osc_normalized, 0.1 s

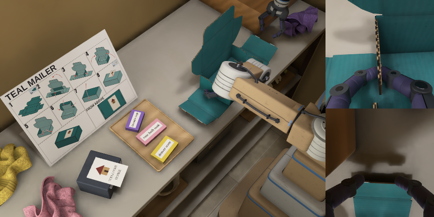R 480 -287 67, 4 9 -99, -100 -3 -5, 43, tips 0 -30 146, 0 30 146. L 486 104 16, 73 0 -68, 3 -100 3, 0, tips 0 6 145, 0 -7 146. Base. Camera 6 889 1150, 39 -43 -81, -73 -69 1

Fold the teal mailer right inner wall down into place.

[-0.007, 0.003, -0.074, -0.004, 0.006, -0.007, 0.23, 0.000, 0.000, 0.000, 0.000, 0.000, 0.000, 0.000, 0.000, 0.000, 0.000, 0.000, 0.000, 1.00, 0.000, 0.000, 0.000, 0.000, 0.000, 0.000, 0.000, 0.000, 0.000]
